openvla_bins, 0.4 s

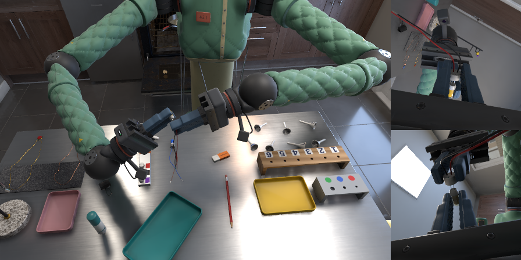R -67 -36 616, 81 -57 -11, 35 33 87, 11. L -43 -6 597, -91 40 1, -20 -41 -89, 16. Camera 708, -2 -68 -73

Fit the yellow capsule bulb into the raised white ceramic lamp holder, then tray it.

129 131 126 128 128 128 1 128 128 128 128 128 128 0
